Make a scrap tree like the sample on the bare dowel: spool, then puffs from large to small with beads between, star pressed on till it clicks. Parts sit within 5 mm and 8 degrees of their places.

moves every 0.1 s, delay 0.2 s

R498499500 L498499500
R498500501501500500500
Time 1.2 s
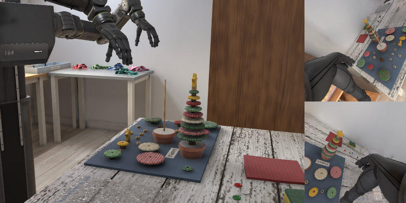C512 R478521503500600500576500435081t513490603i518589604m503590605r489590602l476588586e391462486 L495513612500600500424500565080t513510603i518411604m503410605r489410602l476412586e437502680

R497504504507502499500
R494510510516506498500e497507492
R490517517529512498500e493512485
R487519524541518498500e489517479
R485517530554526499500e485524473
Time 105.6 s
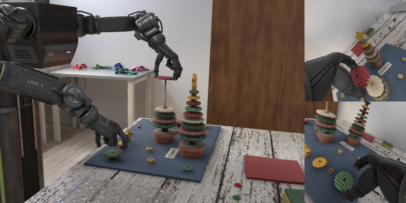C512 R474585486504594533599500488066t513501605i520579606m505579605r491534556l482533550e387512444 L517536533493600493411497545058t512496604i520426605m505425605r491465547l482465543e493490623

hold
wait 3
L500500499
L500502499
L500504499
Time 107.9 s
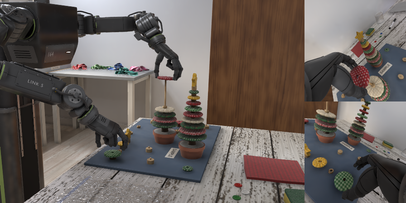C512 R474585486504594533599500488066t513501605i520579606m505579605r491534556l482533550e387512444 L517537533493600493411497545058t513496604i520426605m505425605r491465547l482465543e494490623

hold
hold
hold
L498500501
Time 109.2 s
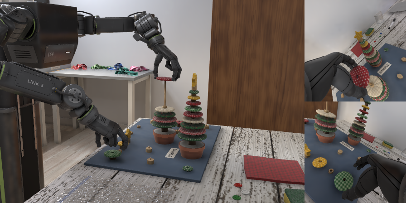C512 R474585486504594533599500488066t513501605i520579606m505579605r491534556l482533550e387512444 L516538532494600493411497545058t513496604i520426605m505425605r491465547l482465543e494491623

hold
hold
L500510502495500503500
L500521503490500506500
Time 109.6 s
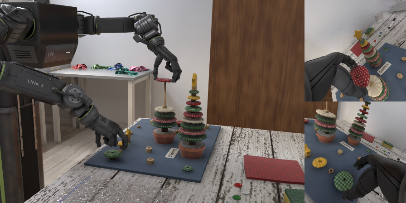C512 R474585486504594533599500488066t513501605i520579606m505579605r491534556l482533550e387512444 L516539532494600493411497545058t514496604i520426605m505425605r491464547l482465543e494491623

L501529505486500508500t499490500
L501532505486500508500
L500537504489500506500e496527514
L499539502e497522505
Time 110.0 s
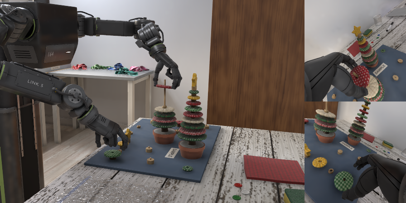C512 R474585486504594533599500488066t513501605i520579606m505579605r491534556l482533550e387512444 L516546533487597481411497546058t513496604i520426605m505425605r491464547l482465543e493497627

L499532502
L499521502
L499511502
L499505501t500492500i500505500m500503500
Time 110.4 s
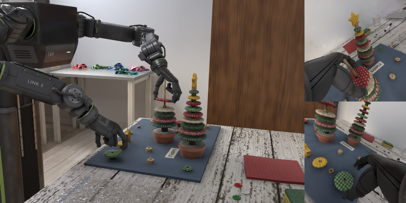C512 R474585486504594533599500488066t513501605i520579606m505579605r491534556l482533550e387512444 L516558533483595474411497546058t513496604i520426605m505425605r491464547l482465543e492505630

Lt500497500i500502500m500501500
L499501501t500501500i500499500m500499500
Lt500502500i500499500m500499500
L500501502t500502500i500498500m500498500
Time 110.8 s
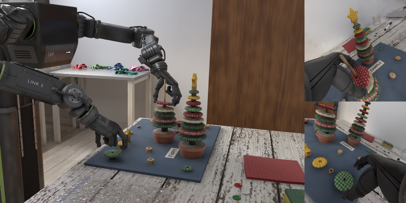C512 R474585486504594533599500488066t513501605i520579606m505579605r491534556l482533550e387512444 L516560533483595474411497546059t513497604i520426605m505425605r491464547l482465543e492506630

Lt500503500i500498500m500498500
Lt500505500i500494500m500494500r500501501l500500501
L499499501t500506500i500493500r500501504l500501503
Li500495500r500501503
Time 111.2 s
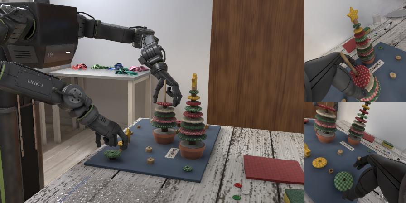C512 R474585486504594533599500488066t513501605i520579606m505579605r491534556l482533550e387512444 L516561533483595474411497546064t513499604i520423605m506422605r491464547l482465543e492507630

L501498503r500501506l501502504
L509492517i500501500r500501504l500500503
L518488531500501499500t500496500i500504500m500503500r500501505l501501504
L525499534501506497500t500490500i500509500m500509500
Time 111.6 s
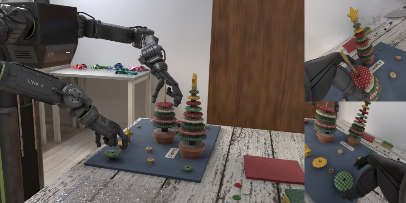C512 R474585486504594533599500488066t513501605i520579606m505579605r491534556l482533550e387512444 L517560533483595475411497546075t513505604i520417605m506418605r492466552l482467547e492507630

L528516528503511495500t499487500i500513500m500512500
L530533518505515493500t499488500i500513500m500512500
L530541512505517491500t500488500i500512500m500512500e500509492
L528545509505517491500t500488500i500512500m500512500
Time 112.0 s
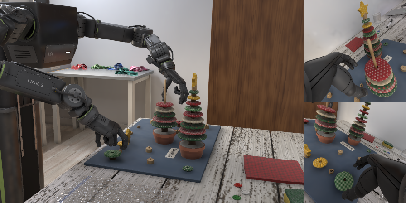C512 R473584486504594533599500488066t513501605i520579606m505579605r491534556l482533550e387512444 L525562544485596478415499553054t513494604i520428605m506427605r492467556l482467550e490505638

L525546509505517491500t500490500i500505500m500507500
L515545504504513493500t500497500i500505500m500505500
L506541500503508495500t500497500m500503500
L500527497501504497500i500503500r500500499
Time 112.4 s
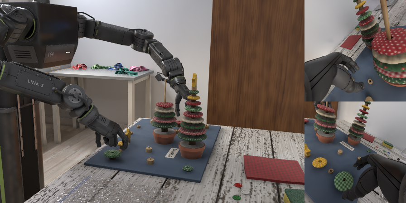C512 R474585486504594533599500488066t513501605i520579606m505579605r491534556l482533550e387512444 L535578548491599487428502570029t512481605i520439605m505439605r492466556l482467550e491509634

L498513498t500499500i500501500
L499503500500500499500t500497500i500502500m500502500
Lt500499500i499500500m499500500
Li500499500m500499500
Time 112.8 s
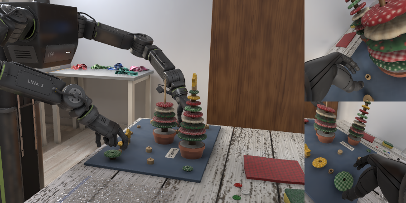C512 R474585486504594533599500488066t513501605i520579606m505579605r491534556l482533550e387512444 L536587547493599489432503574025t513480605i520442605m505442605r492466555l482467550e490515630

L498501500i500499500m500499500
L495508497
L491515494
L490517493
L492515494
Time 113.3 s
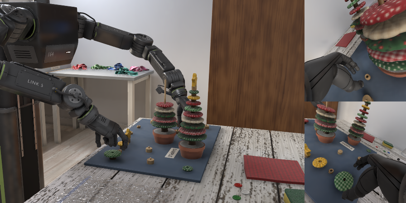C512 R474585486504594533599500488066t513501605i520579606m505579605r491534556l482533550e387512444 L536587547493599489432503573025t513479605i520442605m505442605r492467555l482467550e490516629

L495510497
L497506499t500497500i500503500m500503500
L498503500t500495500i500505500m500505500
Lt500495500i500505500
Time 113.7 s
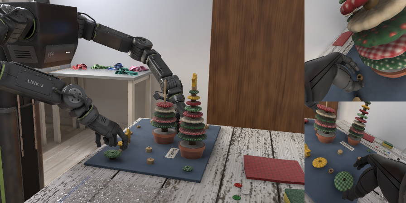C512 R474585486504594533599500488066t513501605i520579606m505579605r491534556l482533550e387512444 L533593544493599489432503573025t513479605i520442605m505442605r492467555l482467550e489519627

L499500501t500495500i500505500m500505500
L499500501t500495500i500505500m500505500
Lt500495500i500505500m500505500
Lt500497500i500505500m500503500
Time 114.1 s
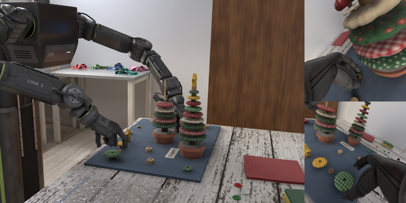C512 R474585486504594533599500488066t513501605i520579606m505579605r491534556l482533550e387512444 L533594544493599489432503573014t513474605i520447605m505447605r492467555l482467550e489520626

Lt500500499i500504500m500500499
Lt500494498i499502499m500503498l500500499
Lt501492498r500500498l500500498
L499497501t501493498
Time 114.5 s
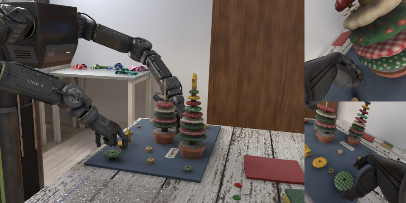C512 R474585486504594533599500488066t513501605i520579606m505579605r491534556l482533550e387512444 L533594544494599489432504573010t513473605i520451606m505448606r492467555l482467550e489520626

L498483501r500500497l500500498e503490504
L497465500500499500500t500495498i500503499e506480508
L494448500500497500500t500496499r500499498l500499498e507472514
L492439499500495500500e506470515
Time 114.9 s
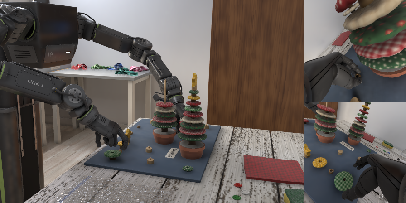C512 R474585486504594533599500488066t513501605i520579606m505579605r491534556l482533550e387512444 L533593544493599489432503573009t513471604i520450605m505448605r492467553l482467548e489519627

L490434498500494500500t500495499m500504499r500499499e505469514
L489432498500494500500e504468512
L489431498500494500500t500494498e503468510
L489432498500495501500e503466505
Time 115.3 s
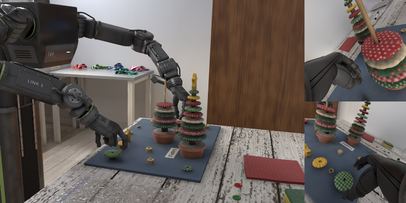C512 R474585486504594533599500488066t513501605i520579606m505579605r491534556l482533550e387512444 L531574543494599489428504570009t513472605i520451605m506449605r492466551l482466546e491509632

L490432498500495501500
L488434497500495501500
L479443488500495500500
L471458478500496500500
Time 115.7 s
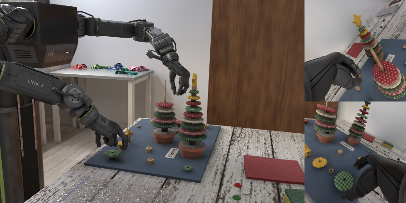C512 R474585486504594533599500488066t513501605i520579606m505579605r491534556l482533550e387512444 L528550542495599488424504565009t513471604i520451605m506449605r492466551l482466546e492497635

L469480474
L474498477
L484505487
hold
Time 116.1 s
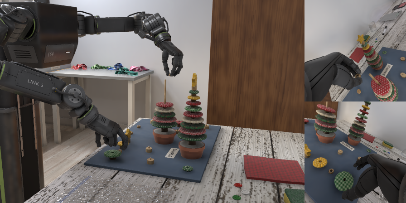C512 R474585486504594533599500488066t513501605i520579606m505579605r491534556l482533550e387512444 L520534536496599488420504560009t513471604i520451605m506449605r492466551l482466546e493490631

hold
hold
L499499501
hold
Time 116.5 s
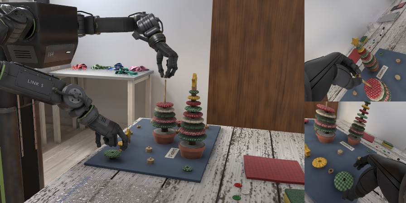C512 R474585486504594533599500488066t513501605i520579606m505579605r491534556l482533550e387512444 L516535532496599488420504560009t513471604i520451605m506449605r492466551l482466546e493491628

L499500501
L498502501
L498504502e500499499
L499505502
L499506501
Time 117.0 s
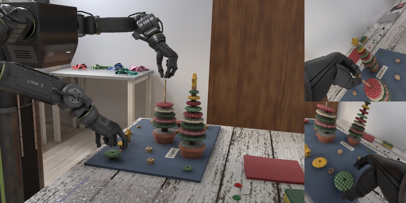C512 R474585486504594533599500488066t513501605i520579606m505579605r491534556l482533550e387512444 L516536532496599488420504560009t513471604i520451605m506449605r492466551l482466546e493491628

L499506501
L499505501
hold
hold
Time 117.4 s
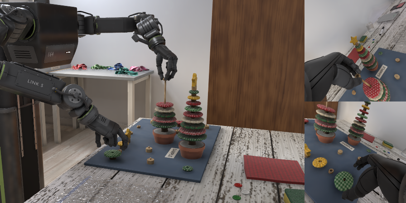C512 R474585486504594533599500488066t513501605i520579606m505579605r491534556l482533550e387512444 L516538532496599488420504560009t513471604i520451605m506449605r492466551l482466546e493491628

hold
R500507507 L500515503495500505500t501492498i499503499r500500499l500500499
R500515511 L501531504489500509500t501491498i499504499m499505499r500499498l500499498
R501519513 L502545504488500510500m499505498
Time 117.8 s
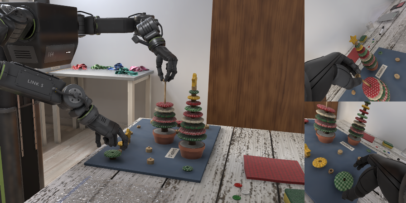C512 R474585486504594533599500488066t513501605i520579606m505579605r491534556l482533550e387512444 L516539532496599488420504560009t513471604i520451605m506449605r492466551l482466546e493492628

R501516511 L502547504489500508500r500499498
R500511507 L500537503r500499498l500499499e497523504
R499506504t500502500i500498500m500497500 L499522502
Rt500504500i500496500m500495500 L499510501t500494498i499502499m500503499
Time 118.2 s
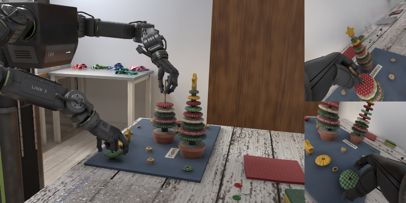C512 R474590489504594533599500488066t513501605i520579606m505579605r491534556l482533550e389517445 L516552532486596476420503560007t513471605i520452605m505449605r492465549l482465544e492502632

R499501501t500504500m500495500 Lt500496499i500502499
Rt500504500i500496500m500495500 L499502501t500499500i500501500m500501500
R500500501t500504500i500496500m500495500 Lt500501500i500499500m500499500
Rt500504500i500496500m500495500 Lt500501500
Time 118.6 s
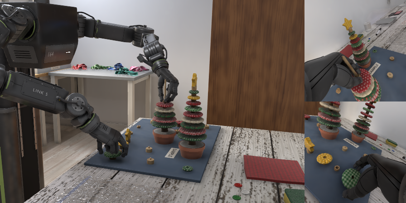C512 R474592490504594533599500488059t513504605i520575606m505575605r491534556l482533550e390518445 L516558533485595474420504560008t514471605i520452605m505449605r492464548l481465544e492505632

Rt500504500i500496500m500495500 L499500501t500502500i500498500m500498500
Rt499499500i500496500m500500499 Lt500502500i500497500m500497500
Ri500495500m500501500 Lt500506500i500493500m500493500r500500501l500500501
Rt500502500i500500499m500499500 Lt499507500i500492500m500490500r500500503l500501503
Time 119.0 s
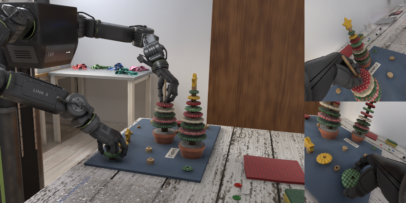C512 R474592490504594533599500488052t513506605i520571606m505571605r491534556l482533550e390518446 L516558533485595474420504560011t514473605i520450605m505448605r492464548l481465544e492505632

Rt501508500i500499500m500496500r500500498l500500499 Lm501491500r500502505l501502504
Rt501511500i500497500m500494500l500500498 Lm501493500r500501503
Ri500495500m500495499r500500497l501500498 Lr500502503l500500502
Rt500509500i499494500m500494499l501500498 Lm500501500r500501503l500500501
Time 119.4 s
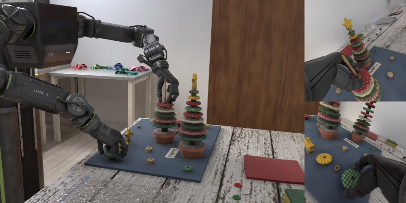C512 R474592490504594533599500488052t513506605i520570605m505571605r491534556l482533550e390518446 L516558533485595474420504560025t513479605i520442605m505439605r492464550l481466546e492505632

Rr500500498l501500498 Lm500503501l500500501
Rr500500498 Ll500500501
R499490501r500500498l500500498 L505495510m500503500r500500501l500500501
R500473502 L517488525
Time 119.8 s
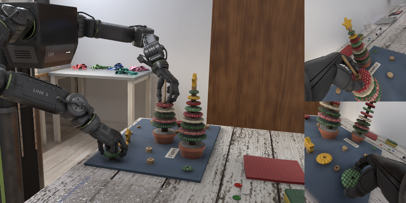C512 R474592490504594533599500488050t513507605i520569606m505570605r492534553l483533548e390518446 L516558533485595474420504560028t513480605i520441605m506437605r492466554l482466548e492505632

R503457505t500509499r500500498l500500498 L524490540500499501500t500505500i500494500m500496500l501501501
R508449510500499500500 L525503549499497501500t500511500i500489500m500489500
R515449517500497500500 L521519551499495501500t500515500i500485500m500485500e489504535
R523451524500496500500i500496499r500501498l500501498 L518530550500494502500m500490500e488506532
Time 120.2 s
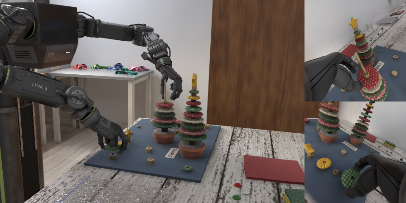C512 R474585490504594533599500488050t513507605i520569606m505570605r492534551l482533546e389515444 L520555539484595474420503560028t513481605i520440605m506439605r492466555l482467549e491503638

R528453529500495500500 L516535549500494502500
R531454531500494500500 L516536549500495502500
R532454532500494500500e543495506 L515536550500495501500
R532454532500495500500i500496500r500501499l500501499 L515536550500495501500
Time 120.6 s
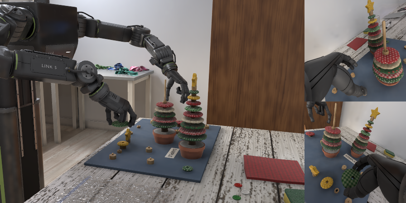C512 R481567498503594533600500491050t513506604i520569605m505570605r492534548l482534544e395512444 L527564557484595472416502555056t513495605i520426605m506426606r492466555l482467550e486505650

R532454531500495500500 L514535549500494501500
R531454531500495500500 L514536548500494502500
R532455532500495500500 L511529540500495501500
R533457533500495499500 L507517524
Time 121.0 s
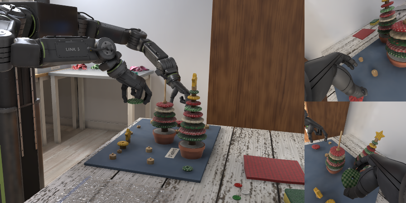C512 R493551509500594533600500498050t513507604i520569605m505570605r492535547l482535543e410510447 L533577574484594471413501549058t513496605i520425605m506426606r492466555l482467550e481509658

R536465535500496499500
R539477538
R536491536e544497531
R529503529e533499526
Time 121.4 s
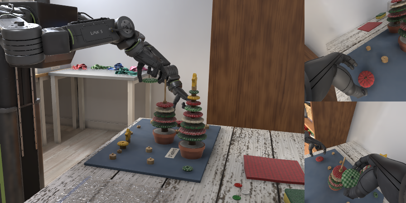C512 R505537521498594533600500504050t513507604i520569605m505570605r492535547l482535542e426506454 L536585585484594470411500546058t513496605i520425605m506426606r492466555l482467550e479511661

R518508519500500499500
R508507509
hold
hold
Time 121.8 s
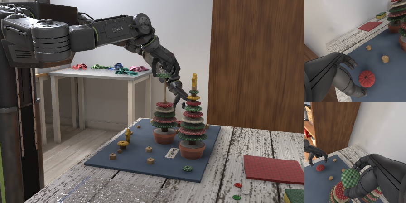C512 R516536532498594533600501505050t513507604i520569605m505569605r492535547l482535542e439505464 L536585585485594470411500546058t513496605i520425605m506426606r492466555l482467550e479511661

hold
hold
hold
hold
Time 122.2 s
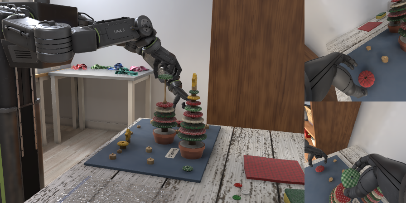C512 R516537533498594533600500505050t513507604i520569605m505569605r492535547l482535542e439506464 L536585585485594470411500546058t513496605i520425605m506426606r492466555l482467550e479511661

R498499498 L498499499
hold
hold
L498499499
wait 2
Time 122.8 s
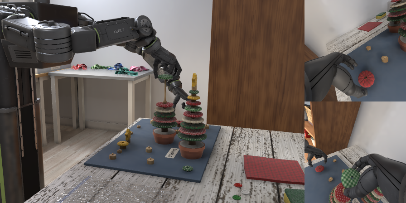C512 R516537532498594533600500505050t513507604i520569605m505569605r492535547l482535542e439506464 L535585585485594470411500546058t513496605i520425605m506426606r492466555l482467550e479511661

hold
R498500499497500500500
R498500499495500500500
R498502499
R499504500
R499506500499500500500
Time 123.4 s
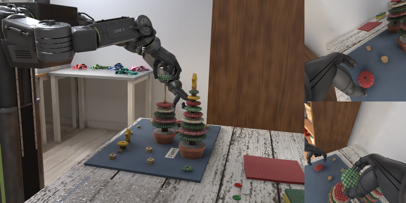C512 R516537532498595530600500505050t513507604i520569605m505569605r492535547l482535542e439505464 L535585584485594470411500546058t513496605i520425605m506426606r492466555l482467550e479511661

R499507499
R498505499
hold
hold
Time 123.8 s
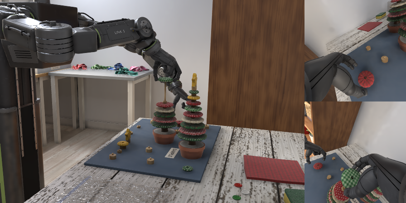C512 R516539532498596529600500505050t513507604i520569605m505569605r492535547l482535542e440506465 L535585584485594470411500546058t513496605i520425605m506426606r492466555l482467550e479511661

hold
R499514500
R499529500
R499540500
R499540499
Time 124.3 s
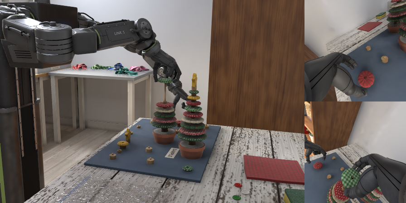C512 R516540532498596529600500505050t513507604i520569605m505569605r492535547l482535542e439507465 L535585584485594470411500546058t513496605i520425605m506426606r492466555l482467550e479511661

R498531499
R498519500
R498509500
Rt500507500i499496500m500497499r500501500
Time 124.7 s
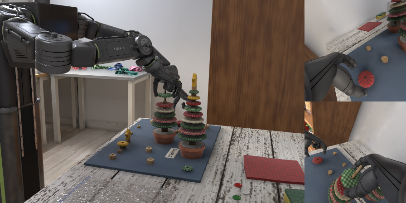C512 R516554532498596529600500505050t513507604i520569605m505569605r492535547l482535542e438514466 L535585584485594470411500546058t513496605i520425605m506426606r492466555l482467550e479511661

R499502500t500502500i500499500m500499500r500501500
Rt500499500i500501500m500501500r500499500
Rt500499500i500501500m500501500r500499500
Rt500498500i500502500m500502500
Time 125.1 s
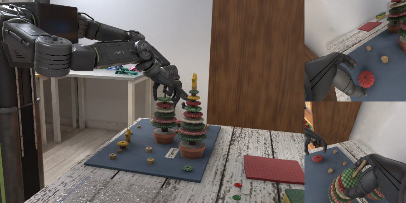C512 R516557532498596529600500505050t512507604i520569605m505570605r492536547l482535542e438515466 L535585584485594470411500546058t513496605i520425605m506426606r492466555l482467550e479511661

Rt500498500i500503500m500503500
Rt500495500i500507500m500506500r500500501l500500501
Rt500495500i500507500m500507500r500498502l500499503
Rr500499505l500498505
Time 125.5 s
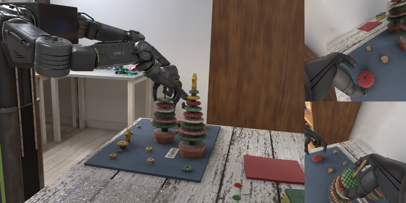C512 R516557532498596529600500505055t512504604i521572605m505572605r492535547l482535542e438515466 L535585584485594470411500546058t513496605i520425605m506426606r492466555l482467550e479511661

Rr500499504l500499503
R498498495i499501500
R497491479r500500502l501499502e491492489
R494487463t500504500i500496500m500497500r500500504l501499504e483487481
